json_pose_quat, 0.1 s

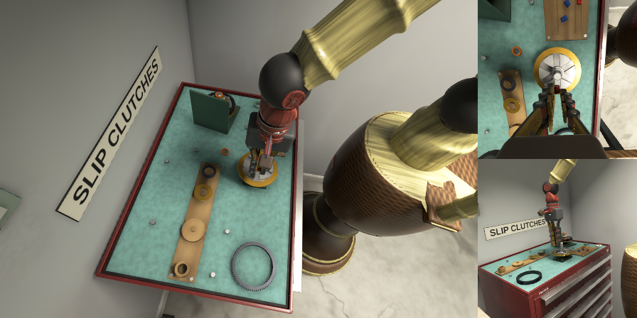R 458 249 106, -1 -1 -100, -99 -17 1, 11. Camera 452 542 609, 11 -51 -85, -94 -33 8
{"arm": {"position": [0.458, 0.249, 0.106], "rotation": [0.006, 0.765, -0.644, 0.001], "gripper": 0.011}}

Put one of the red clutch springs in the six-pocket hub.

{"arm": {"position": [0.457, 0.249, 0.081], "rotation": [0.003, 0.765, -0.644, 0.002], "gripper": 0.008}}
